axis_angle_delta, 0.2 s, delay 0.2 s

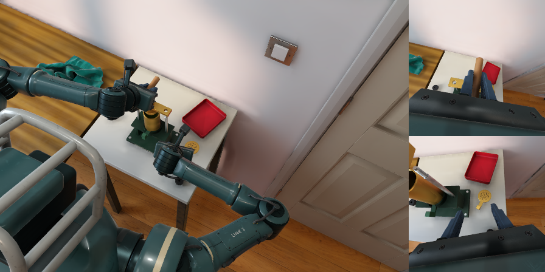R 456 -117 127, 61 4 -79, 7 -100 1, 63. L 528 4 297, 77 -12 -63, -15 -99 1, 17. Base. Camera -45 -272 1138, 49 8 -87, 30 -95 9

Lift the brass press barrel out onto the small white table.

right position: 0.0 0.0 0.0; rotation: -0.81 -0.18 0.55 0.1
left position: -0.1 0.3 0.9; rotation: -0.13 -0.90 -0.41 0.1; gripper: 0.1
base: 0.0 0.0 0.0
